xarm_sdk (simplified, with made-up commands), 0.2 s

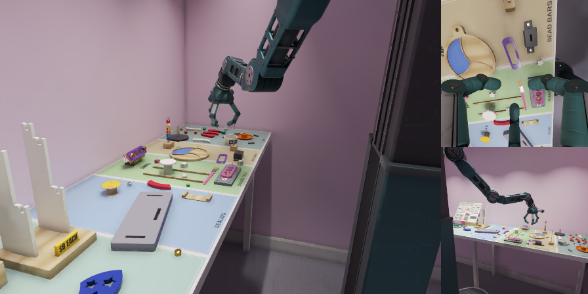R 419 -445 155, 0 0 -100, -78 62 0, 51, tips 0 -34 138, 29 17 139, -29 17 138. Base. Camera 63 665 428, 29 -91 -30, -95 -31 3
arm.set_servo_cartesian([419.2, -444.9, 155.4, 179.9, 0.0, -128.4])
arm.set_gripper_position(294)
arm.move_thumb(0.0, -33.9, 138.4)
arm.move_index(29.3, 16.9, 138.6)
arm.move_middle(-29.4, 17.0, 138.2)
base.move(0.0, 0.0, 0.0)

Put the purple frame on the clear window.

arm.set_servo_cartesian([419.3, -444.9, 137.0, 179.8, 0.0, -128.4])
arm.set_gripper_position(297)
arm.move_thumb(0.0, -33.6, 137.7)
arm.move_index(29.6, 16.9, 138.7)
arm.move_middle(-29.5, 17.3, 138.3)
